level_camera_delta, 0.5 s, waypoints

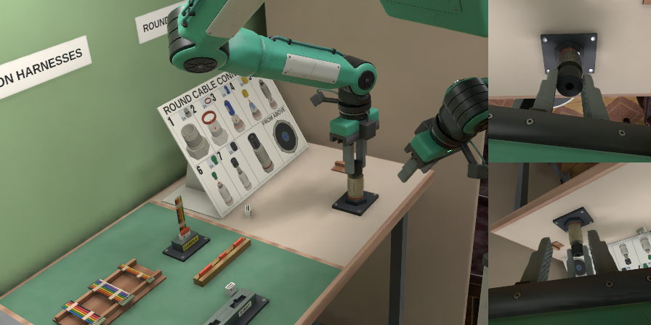R 279 573 1006, -29 83 48, -85 0 -53, 45. L 188 629 1152, 1 100 0, 75 0 67, 29. Base. Camera 1528, -4 46 89, 100 9 0

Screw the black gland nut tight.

R500500500 L501500500500550500492 B500500500
